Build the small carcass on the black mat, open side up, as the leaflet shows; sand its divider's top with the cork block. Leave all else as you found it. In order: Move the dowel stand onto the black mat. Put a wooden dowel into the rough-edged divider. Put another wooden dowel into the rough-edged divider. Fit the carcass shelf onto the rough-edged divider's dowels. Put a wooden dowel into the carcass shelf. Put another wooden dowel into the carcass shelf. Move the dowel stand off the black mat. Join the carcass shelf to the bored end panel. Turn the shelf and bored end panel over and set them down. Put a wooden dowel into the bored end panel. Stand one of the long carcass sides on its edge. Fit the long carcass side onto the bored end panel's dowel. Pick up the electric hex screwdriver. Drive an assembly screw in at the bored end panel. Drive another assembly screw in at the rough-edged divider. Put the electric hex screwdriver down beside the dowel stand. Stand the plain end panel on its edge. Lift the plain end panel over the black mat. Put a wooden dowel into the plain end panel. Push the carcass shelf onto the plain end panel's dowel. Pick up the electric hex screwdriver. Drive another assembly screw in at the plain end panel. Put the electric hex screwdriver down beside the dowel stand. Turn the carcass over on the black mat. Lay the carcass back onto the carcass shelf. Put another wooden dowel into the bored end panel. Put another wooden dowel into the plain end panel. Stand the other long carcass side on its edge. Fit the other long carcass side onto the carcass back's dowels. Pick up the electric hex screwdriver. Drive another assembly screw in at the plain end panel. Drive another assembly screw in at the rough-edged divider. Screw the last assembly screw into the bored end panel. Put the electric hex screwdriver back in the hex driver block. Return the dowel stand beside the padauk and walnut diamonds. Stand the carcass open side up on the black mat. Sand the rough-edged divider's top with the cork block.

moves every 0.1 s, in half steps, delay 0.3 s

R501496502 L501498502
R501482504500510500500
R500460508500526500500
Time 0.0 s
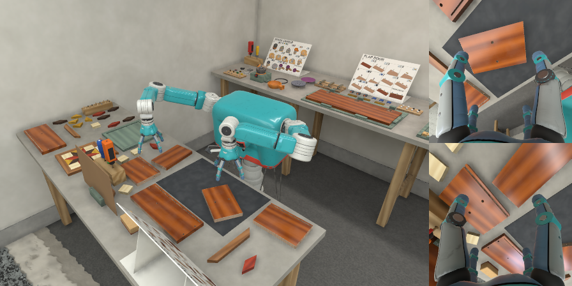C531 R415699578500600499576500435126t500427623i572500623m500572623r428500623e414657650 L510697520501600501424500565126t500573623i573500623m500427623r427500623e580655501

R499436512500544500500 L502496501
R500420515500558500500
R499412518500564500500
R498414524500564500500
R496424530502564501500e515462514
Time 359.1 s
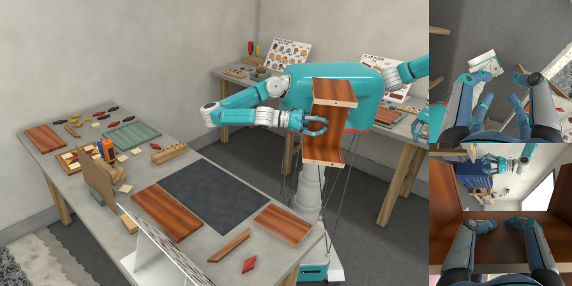C531 R591626497596501472481428433022t500483621i519500621m500518622r482500621e492647564 L694652507500600500535500406041t500528623i527500623m500473623r473500623e747575551

Ri459502460m501459458r539502463 B499552503
Ri459502460m501459458r539502463 B500553498
Ri459502460m501459458r539502463 B500553495
Ri459502460m501459458r539502463 B500553488
Ri459502460m501459458r539502463 B499553487
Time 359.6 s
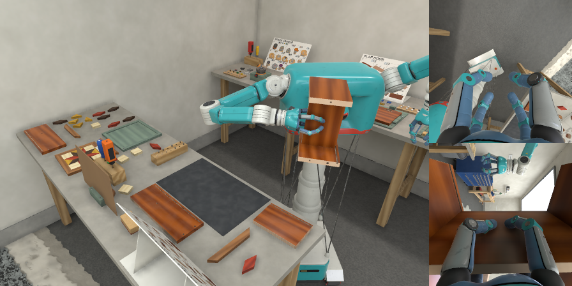C531 R592626497596501472481428433022t500483621i519500621m500518622r482500621e493647562 L694652508500600500535500406041t500528623i527500623m500473623r473500623e748575553

R498494506i459502460m501459458r539502463 B499552489
Ri459502460m501459458r539502463 B499551496
Ri459502460m501459458r539502463 B499550495
Ri459502460m501459458r539502463 B500550489
Ri459502460m501459458r539502463 B500550486
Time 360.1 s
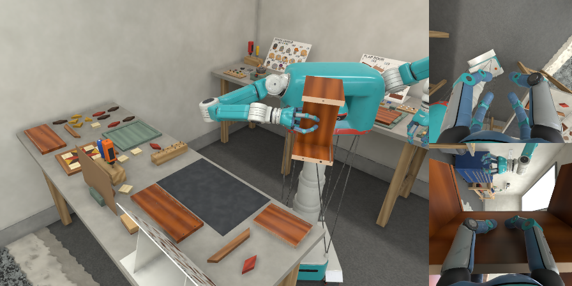C531 R587626500595501468478428434022t500483621i519500621m500518622r482500621e492647570 L690652506500600500531500405041t500528623i527500623m500473623r473500623e746575548

Ri459502460m501459458r539502463 B500550480
Ri459502460m501459458r539502463 B499549482
Rt500525484i459502460m501459458r539502464 B499548486
Ri459502460m501459458r539502464 B500547489
Ri459502460m501459458r539502464 B500546486
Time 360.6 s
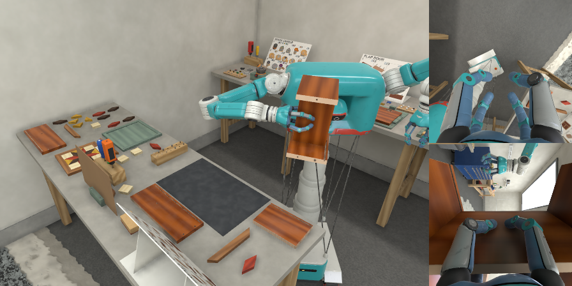C531 R583626503593501463475428435022t500483621i519500621m500518622r482500621e491647579 L686652503500600500526500403041t500528623i527500623m500473623r473500623e743575541

Ri459502460m501459458r539502464 B500546479
R497494505i459502460m501459458r539502464 B500545484
Ri459502460m501459458r539502464 B500544488
Ri459502460m501459458r539503464 B500544482
Ri459502460m501459458r539503464 B500543483
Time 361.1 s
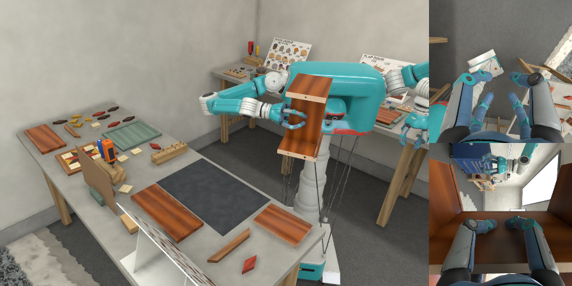C531 R578626507590501457471428437022t500482621i519500621m500518622r482500621e491647588 L680652501500600500520500402041t500528623i527500623m500473623r473500623e740575536

Ri459502460m501459458r539503464 B501542489
Ri459502460m501459458r539503464 B501541488
Ri459502460m501459458r539503464 L502498501 B501541483
Ri459502460m501459458r539503464 B501541488
Ri459502460m501459458r539503464 B501540490
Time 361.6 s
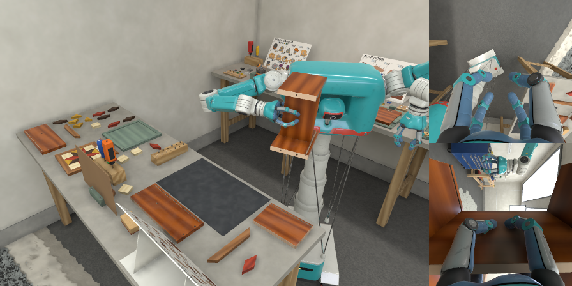C531 R574626511588500453468428439022t500482621i519500621m500518622r482500621e491647597 L676652500500600500515500401041t500528623i527500623m500473623r473500623e737575531

Ri459502460m501459458r539503464 B501540488
Ri459502460m501459458r539503464 B501539491
Ri459502460m501459458r539503464 B501539494
Ri459502460m501459458r539503464 B502538496
Ri459502460m501459458r539503464 B502538497
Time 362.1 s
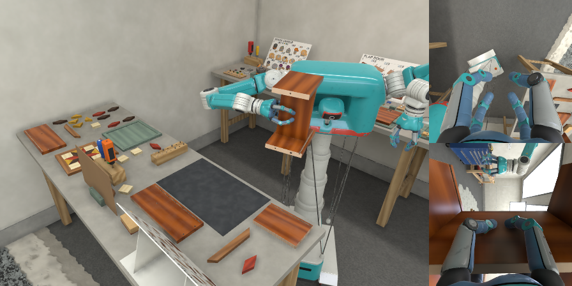C531 R570626514586501449465428440022t500482621i519500621m500518622r482500621e491647603 L671652498500600500510500401041t500528623i527500623m500473623r473500623e734575527

Ri459502460m501459458r539503464
Ri459502460m501459458r539503464
Ri459502460m501459458r539503464 B502538499
Ri459502460m501459458r539503464 B502538498
Ri459502460m501459458r539503464 B502538497
